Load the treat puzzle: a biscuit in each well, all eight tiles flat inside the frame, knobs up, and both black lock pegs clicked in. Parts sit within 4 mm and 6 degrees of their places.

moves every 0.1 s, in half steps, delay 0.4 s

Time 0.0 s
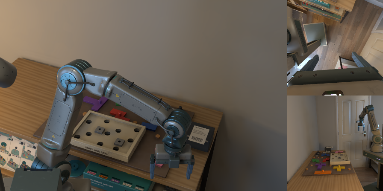C537 R538756481500600500600500504110e458683515

hold
B504500494
B516500480
B530499461
R500500506 B542498446
B547497439
R500500497 B545498442
B537498453
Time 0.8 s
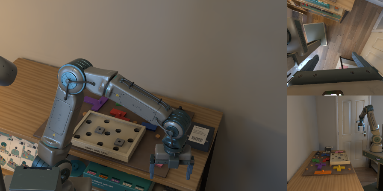C537 R538756481500600500600500498110e460683520

R500500497 B525499469
hold
R500500500
hold
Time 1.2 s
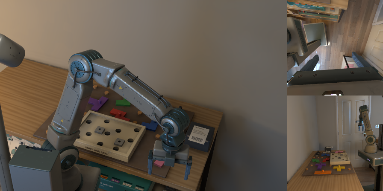C537 R536756483500600500598500481110e466683534

hold
hold
hold
R500498500500500500460
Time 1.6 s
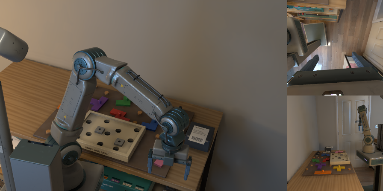C537 R536756483500600500598500479110e467683536

R502494511500500500460
R506490524500500500460
R511488550501498499467
R517490577503498500500
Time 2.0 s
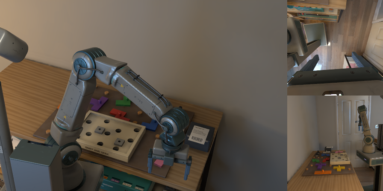C537 R536756484500600500598500480101e467683536

R522494597503498500500
R523496604503498500500e484498518
R522498605503498500500
R525500606504498499500
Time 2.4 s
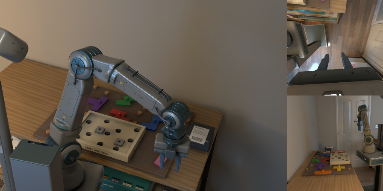C537 R539754494501600501598500480038e463682537

R525500606504498499500
R523500604503498500500
R523500607503498500500
R525500606506498500500e514514544
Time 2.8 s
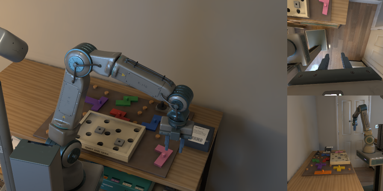C537 R544753516501600503598499482038e461682541

R523502604506498500500e515516549
R525502606504498499500e517516547
R525500606504498499500e518518546
R525500603e520522547
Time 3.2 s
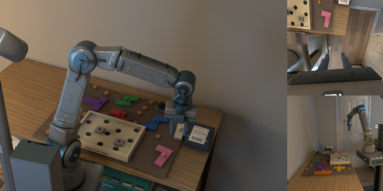C537 R549753539501600505599500483038e462684548

R525502603503498500500e521524546
R525502603504496499500e524526546
R525500603
R523500604504498499500
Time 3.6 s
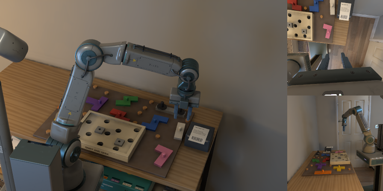C537 R555753561501600507599500484038e466688559

R525500606506498500500
R526500604
R525502603503498500500
R523502604504498499500e537548542
